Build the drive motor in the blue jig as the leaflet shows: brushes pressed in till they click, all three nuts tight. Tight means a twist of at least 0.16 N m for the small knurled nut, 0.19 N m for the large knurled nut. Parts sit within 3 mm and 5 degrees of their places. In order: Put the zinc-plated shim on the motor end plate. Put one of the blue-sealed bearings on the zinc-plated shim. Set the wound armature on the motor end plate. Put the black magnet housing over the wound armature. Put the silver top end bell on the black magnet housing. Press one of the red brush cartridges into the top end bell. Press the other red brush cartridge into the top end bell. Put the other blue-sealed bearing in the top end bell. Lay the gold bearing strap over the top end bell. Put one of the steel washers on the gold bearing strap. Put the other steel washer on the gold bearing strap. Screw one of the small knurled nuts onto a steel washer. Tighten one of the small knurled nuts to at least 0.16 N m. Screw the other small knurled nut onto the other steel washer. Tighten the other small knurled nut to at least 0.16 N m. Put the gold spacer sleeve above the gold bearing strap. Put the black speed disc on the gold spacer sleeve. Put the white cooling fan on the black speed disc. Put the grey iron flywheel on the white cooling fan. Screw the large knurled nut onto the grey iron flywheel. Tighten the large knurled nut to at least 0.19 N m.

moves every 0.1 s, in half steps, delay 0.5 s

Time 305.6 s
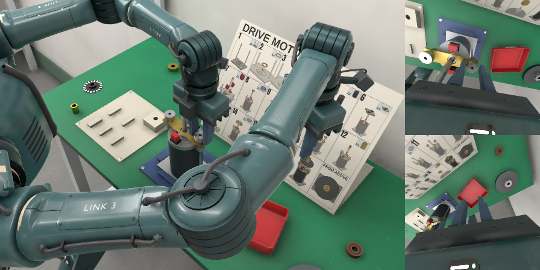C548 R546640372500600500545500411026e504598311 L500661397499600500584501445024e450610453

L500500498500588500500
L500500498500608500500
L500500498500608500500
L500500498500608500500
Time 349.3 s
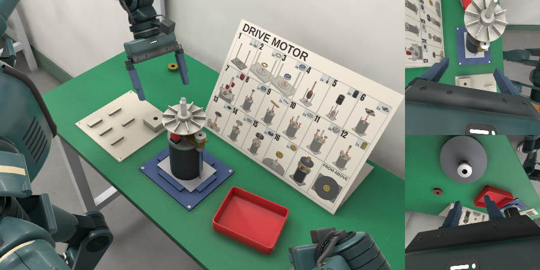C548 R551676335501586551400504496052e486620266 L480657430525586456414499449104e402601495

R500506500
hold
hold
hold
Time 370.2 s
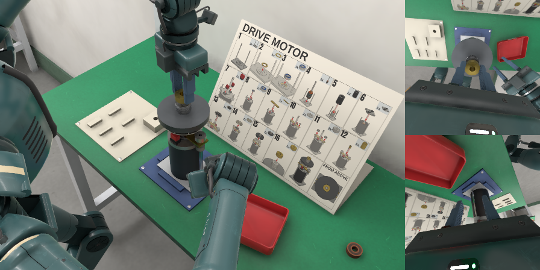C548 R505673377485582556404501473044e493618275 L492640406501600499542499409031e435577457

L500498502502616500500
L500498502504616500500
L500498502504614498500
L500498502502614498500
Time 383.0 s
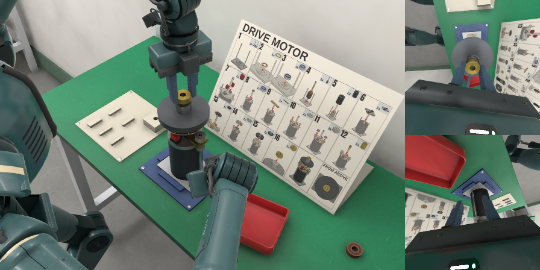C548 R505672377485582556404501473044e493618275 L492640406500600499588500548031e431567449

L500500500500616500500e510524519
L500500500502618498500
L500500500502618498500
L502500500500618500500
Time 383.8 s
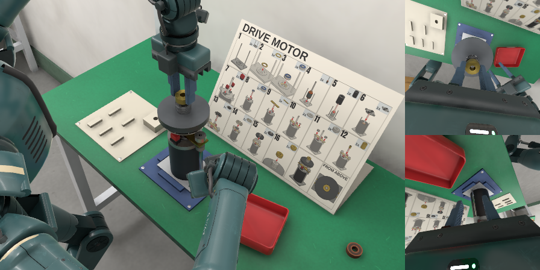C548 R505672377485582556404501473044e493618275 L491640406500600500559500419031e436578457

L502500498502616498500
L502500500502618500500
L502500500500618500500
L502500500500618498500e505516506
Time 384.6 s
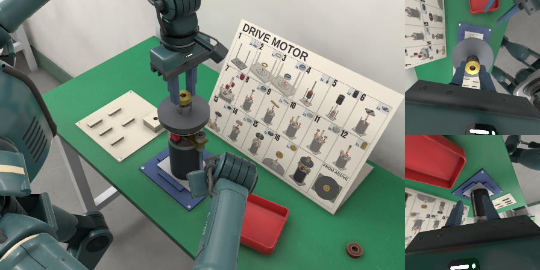C548 R505672377485582556404501473044e493618275 L492640406500600500413499451031e440589461

L502498498500616498500
L500498498502618498500
L500498498502620498500e504510500
L500498498500618500500
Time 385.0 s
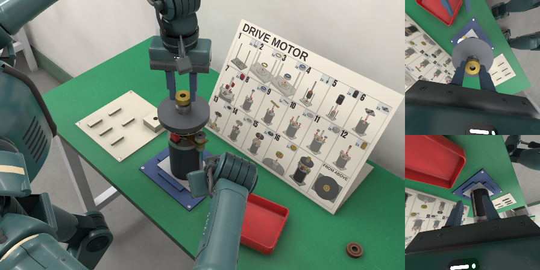C548 R505672377485582556404501473044e493618275 L492640406500600500406500533031e441593462

L502498500502616500500
L500498498502600500500
L500498498500556500500
L500498500500520498500
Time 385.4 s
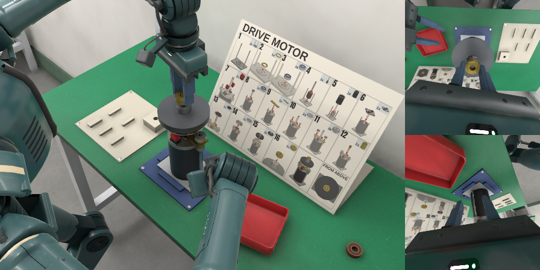C548 R505672377485582556404501473044e493618275 L492641406500600500463500593031e443597462

hold
hold
hold
hold
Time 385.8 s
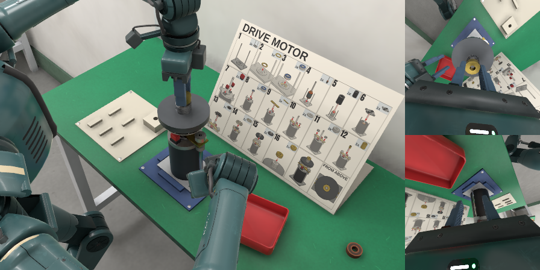C548 R505672377485582556404501473044e493618275 L492641406500600499527501596031e443600462

hold
L502496500
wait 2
L500496498502498500510
hold
L500498500500500500500
hold
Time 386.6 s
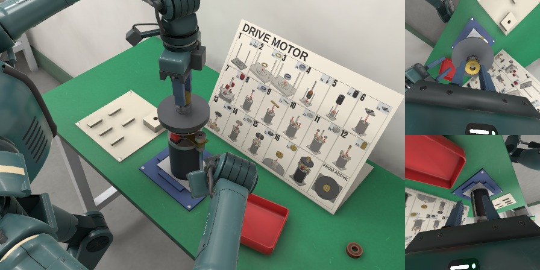C548 R505672377485582556404501473044e493618275 L492641406500600499529501596031e443600462

L500502500500498500500
L500500500500462500500
L500500500500416500500
L498500500498388500500e494480501
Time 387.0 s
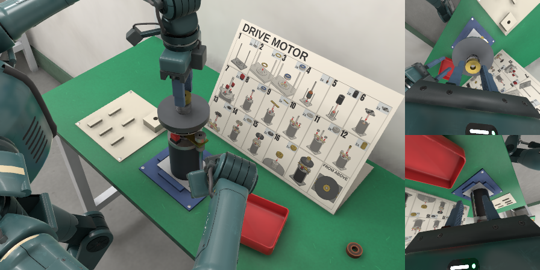C548 R505672377485582556404501473044e493618275 L492640406500600500528500596041e444599462

L498500500498382500500
L500500500500380500500
L500502500498380500500
L500500500498380500500
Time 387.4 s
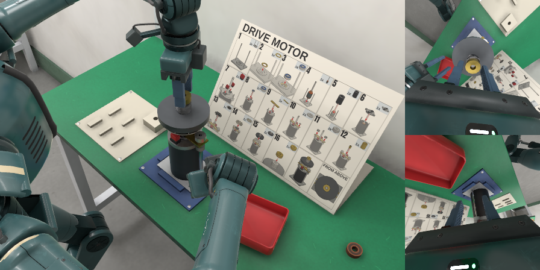C548 R505672377485582556404501473044e493618275 L492640406500600500511500599041e443599462

L500500502498380500500
L500500500500382500500e491476495
L500500500500382500500
L500498500498382500500
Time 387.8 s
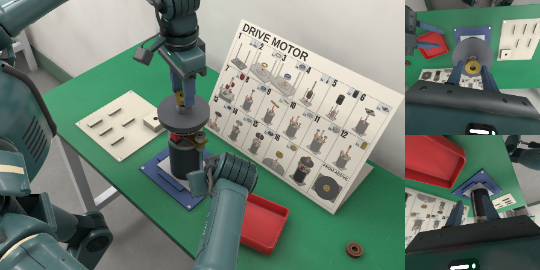C548 R505672377485582556404501473044e493617275 L492640406500600500432500574041e442595462

L500500500498380500500
L500500500498380500500
L500500500500382500500e489472493
L500500500500382500500
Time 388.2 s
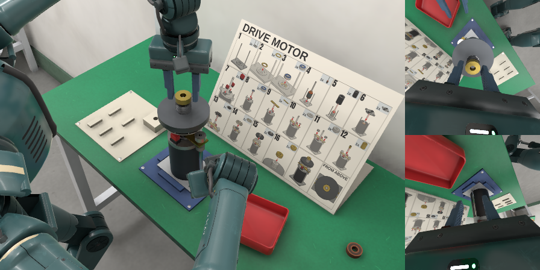C548 R505673377485582556404501473044e493618275 L492640406500600500400500497041e440590461

L500500500498380500500
L498500500498380500500
L500500500500382500500
L500500498500380500500
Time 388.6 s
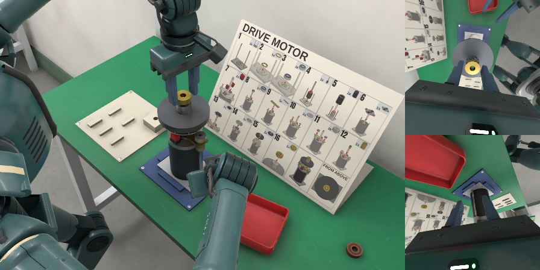C548 R505672377485582556404501473044e493618275 L492640406500600499437500423041e439586460

L500500500498380500500e488468483
L500500500498382500500
L500500500498384500460
L500500500500418500500
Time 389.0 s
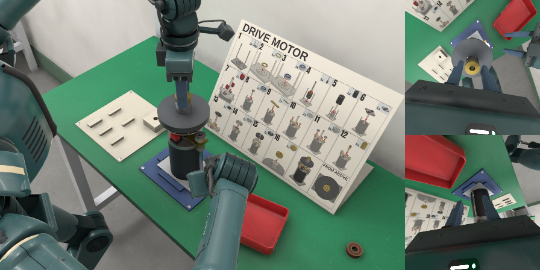C548 R505672377485582556404501473044e493618275 L492640406500600499517499402041e437581458

hold
L500500500500494500500
L500500500500504500500
L500500500500538500500
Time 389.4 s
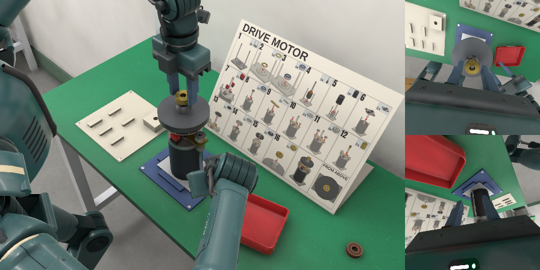C548 R505672377485582556404501473044e493617275 L492640406501600499586499448039e434574455

L500500500500584500500
L500500500502612500500
L500500500502618500500
L502498500502620500500e511524511
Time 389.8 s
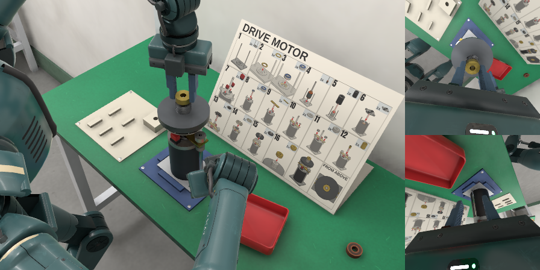C548 R505672377485582556404501473044e493617275 L492640406501600500596499472031e434573454

L502498500502620500500
L502498500502620500500
L500498500502620500500
L500498500502618498500
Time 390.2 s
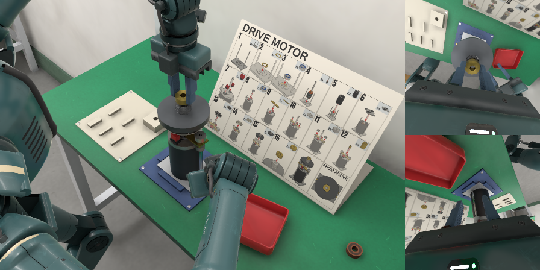C548 R505672377485582556404501473044e493617275 L492640406501600499563499422031e436579458

L500498500502618498500e507518505
L502498500502620498500
L502498498502620498500
L502498498502618498500
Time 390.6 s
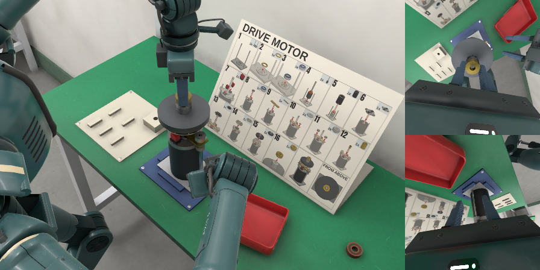C548 R505672377485582556404501473044e493617275 L492640406500600499482499402031e438585460

L502498498502618498500
L500498498502618498500e504514504
L500498500502620498500
L500498500500620498500
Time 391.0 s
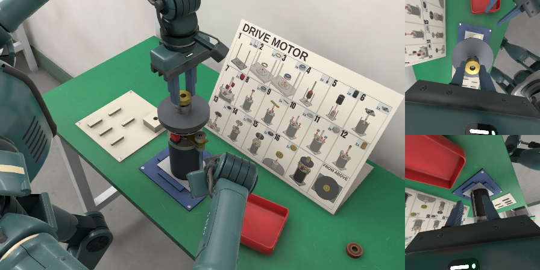C548 R505672377485582556404501473044e493618275 L492641406500600499414500449031e440590461

L502498498500620500500
L502498498502620500500
L500498498502620498500e504510500
L500498500502618498500
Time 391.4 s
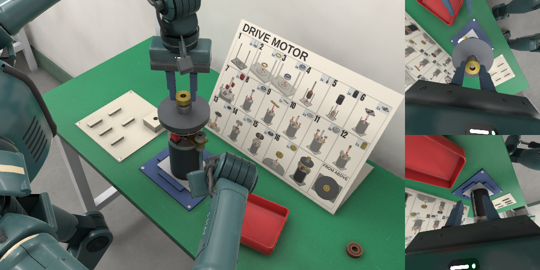C548 R505672377485582556404501473044e493617275 L492641406500600500405500531031e442593462

L500498500502616500500
L502498500502580500500
L500498498502536500500
hold
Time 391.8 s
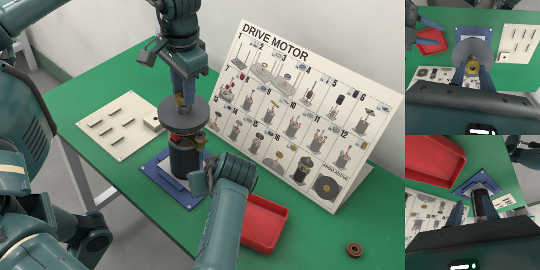C548 R505672377485582556404501473044e493617275 L492641406500600500462500592031e443597462

L500498500
L500498500500500500510
hold
hold
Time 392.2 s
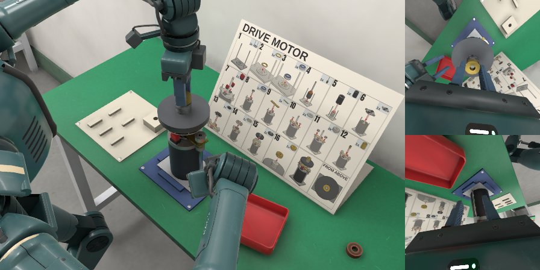C548 R505672377485582556404501473044e493617275 L492641406500600499527501596031e444600462

hold
L500500500500496500500
L500500500500462500500
L500500500500416500500
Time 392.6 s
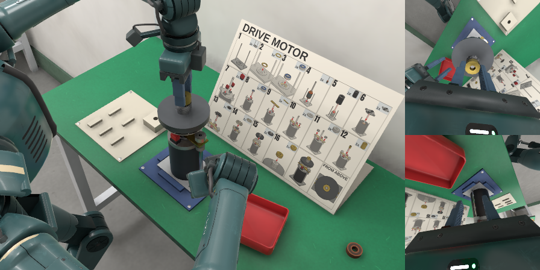C548 R505672377485582556404501473044e493617275 L492640406500600499529501596039e444600462

L500500500500390500500
L500500500498384500500
L500500500498382500500e492476499
L500500502498382500500
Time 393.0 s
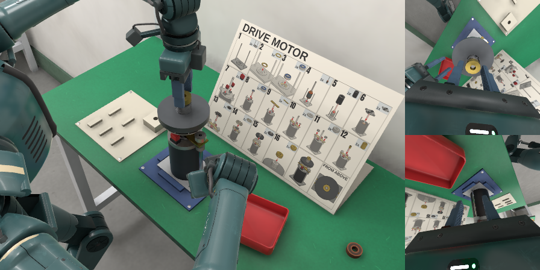C548 R505672377485582556404501473044e493617275 L492640406500600499519501598041e443599462

L500500500498382500500
L500500500498382500500
L500500500500382500500
L500500500500384500500
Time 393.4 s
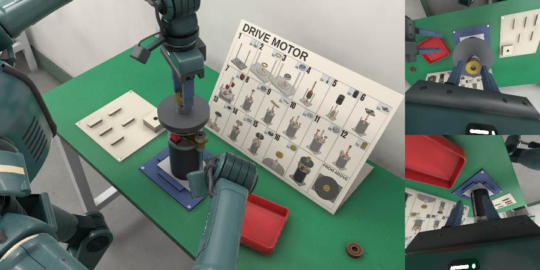C548 R505673377485582556404501473044e493618275 L492640406500600500442501581041e442596462

L498500500498384500500
L500500500498382500500
L500500500498382500500e491474493
L500500500500382500500
